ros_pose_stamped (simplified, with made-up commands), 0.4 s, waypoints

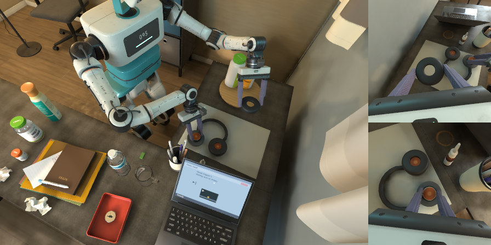R 533 -76 49, 37 -13 -92, -34 -94 0, 43. L 663 147 211, 41 -40 -82, -71 -71 0, 91. Base. Camera 759 -502 955, -31 42 -85, 78 63 3
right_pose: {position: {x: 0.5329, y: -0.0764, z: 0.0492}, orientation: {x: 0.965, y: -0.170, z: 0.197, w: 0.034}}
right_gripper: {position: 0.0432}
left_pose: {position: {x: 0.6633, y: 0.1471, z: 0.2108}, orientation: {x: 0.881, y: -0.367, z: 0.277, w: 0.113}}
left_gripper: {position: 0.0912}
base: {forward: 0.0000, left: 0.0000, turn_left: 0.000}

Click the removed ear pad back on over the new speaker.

right_pose: {position: {x: 0.5329, y: -0.0763, z: 0.0490}, orientation: {x: 0.965, y: -0.170, z: 0.197, w: 0.034}}
right_gripper: {position: 0.0642}
left_pose: {position: {x: 0.6633, y: 0.1472, z: 0.2108}, orientation: {x: 0.881, y: -0.367, z: 0.278, w: 0.113}}
left_gripper: {position: 0.0813}
